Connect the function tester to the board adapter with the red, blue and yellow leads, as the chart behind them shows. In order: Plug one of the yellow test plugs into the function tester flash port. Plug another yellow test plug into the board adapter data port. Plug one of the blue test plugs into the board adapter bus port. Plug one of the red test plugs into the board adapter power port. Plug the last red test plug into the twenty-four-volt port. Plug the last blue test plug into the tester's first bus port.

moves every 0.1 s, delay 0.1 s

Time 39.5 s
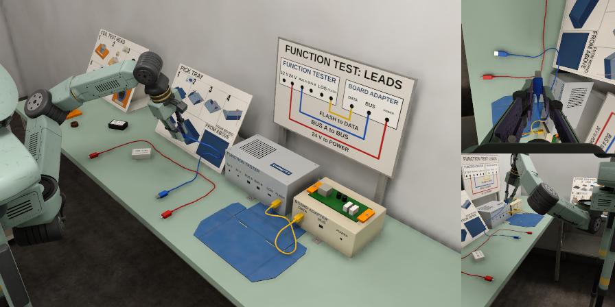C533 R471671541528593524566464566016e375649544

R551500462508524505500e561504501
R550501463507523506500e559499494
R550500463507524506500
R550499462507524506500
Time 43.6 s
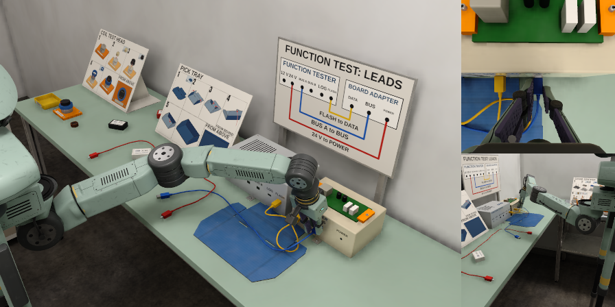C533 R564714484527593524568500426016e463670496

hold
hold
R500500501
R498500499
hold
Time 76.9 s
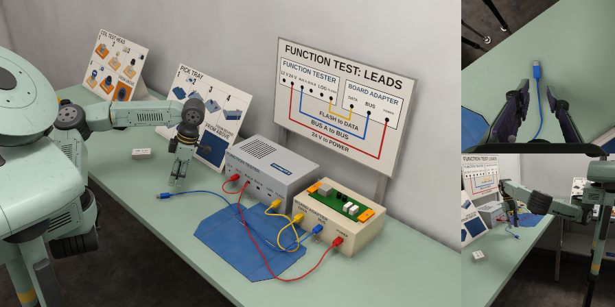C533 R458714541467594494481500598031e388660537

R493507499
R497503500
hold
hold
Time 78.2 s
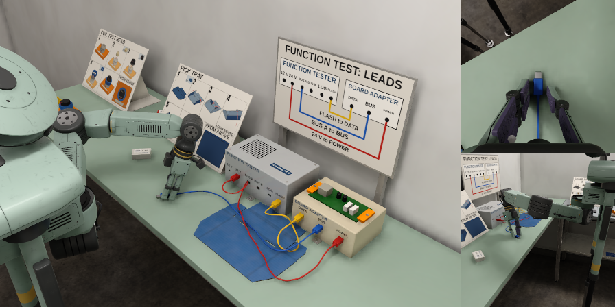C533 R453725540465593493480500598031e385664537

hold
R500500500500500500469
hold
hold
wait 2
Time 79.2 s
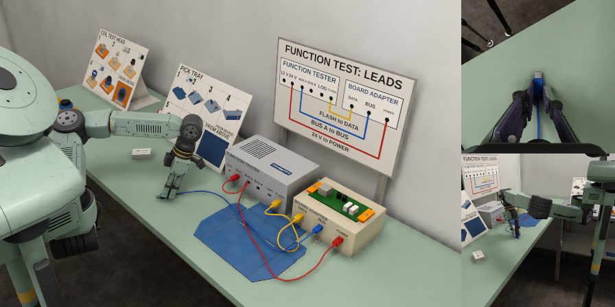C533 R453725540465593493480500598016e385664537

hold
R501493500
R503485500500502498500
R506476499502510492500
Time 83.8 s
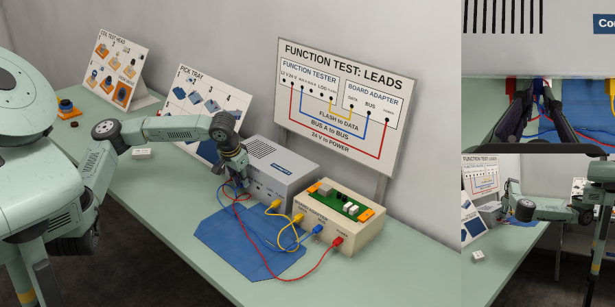C533 R514714539525594523568500426016e412675543

R501500501
R499500500
R498500499
hold
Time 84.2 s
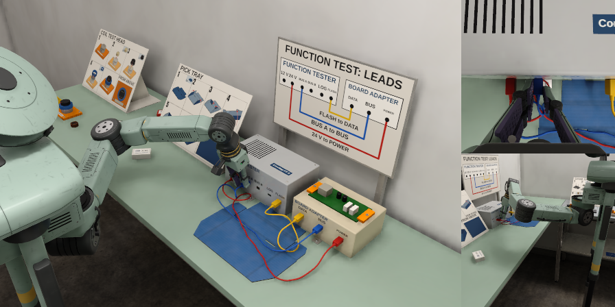C533 R514714539527593524568500426016e411675543

hold
R499500500500500500510
hold
hold
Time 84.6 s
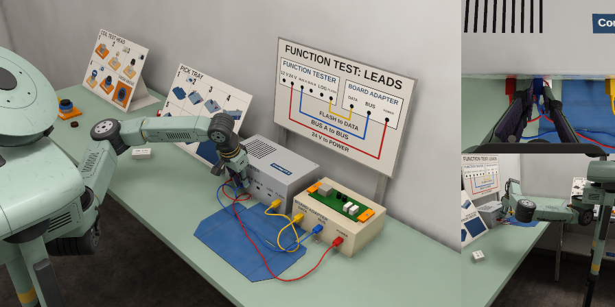C533 R514714539527593525568500426020e411676543

hold
hold
hold
R499495499500500501514
R497489497
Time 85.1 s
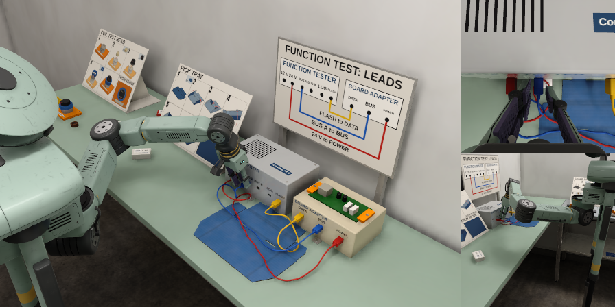C533 R514714539526593524568500426027e411675543

R494479494500500500500
R490472491
R484466485
R479465480
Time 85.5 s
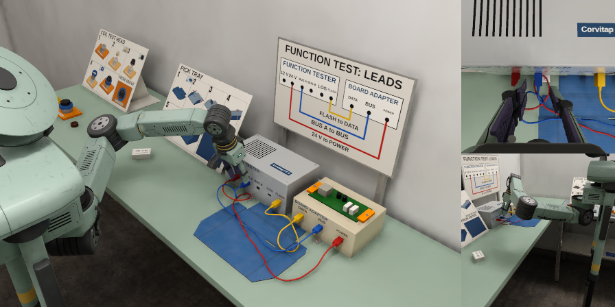C533 R510703535527593525568500427040e409669542

R474468476
R472471474
R473475475e487489496
R477481479
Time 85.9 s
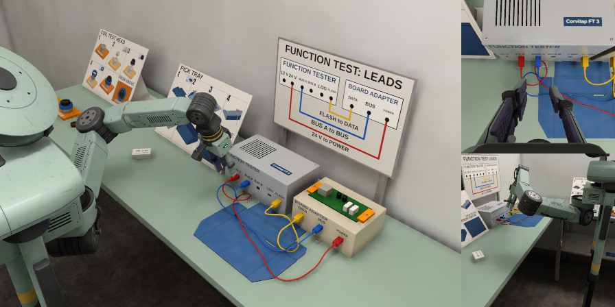C533 R499690525527593525568500427040e403663540

R483487484
R488492490
R495496495
hold
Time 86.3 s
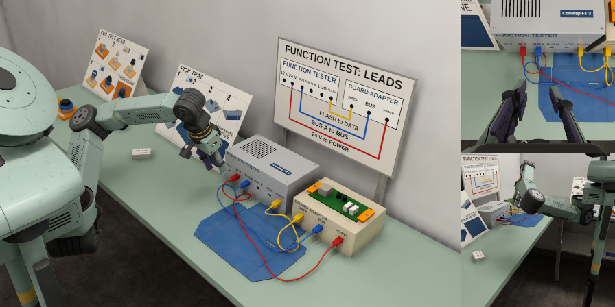C533 R494686521527593525568500426040e400661539

hold
R500501500
hold
hold
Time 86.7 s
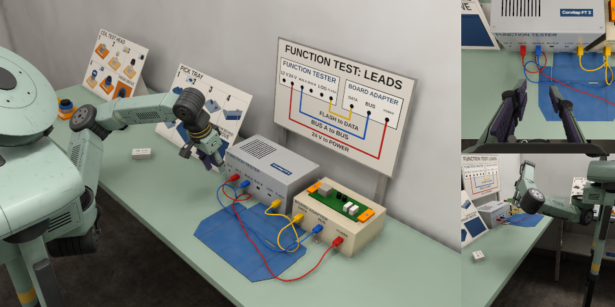C533 R494687521526593524568500426040e400661539

hold
hold
hold
hold
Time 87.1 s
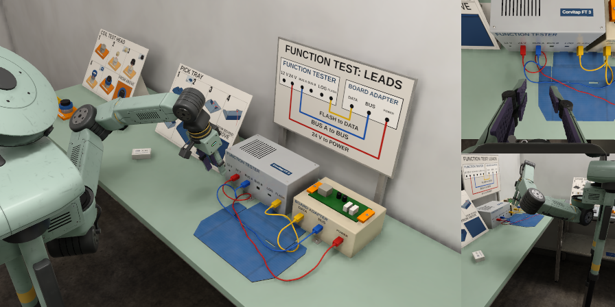C533 R494687521526593524568500426040e400661539

hold
hold
hold
hold
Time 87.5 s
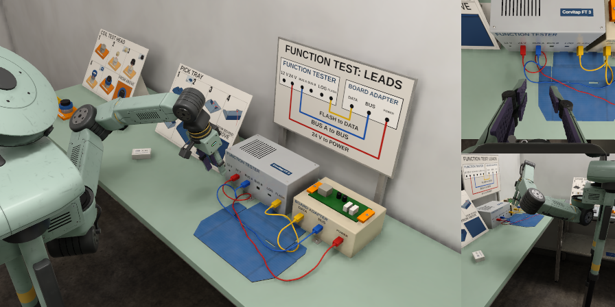C533 R494687521526593524568500427040e400661539

done
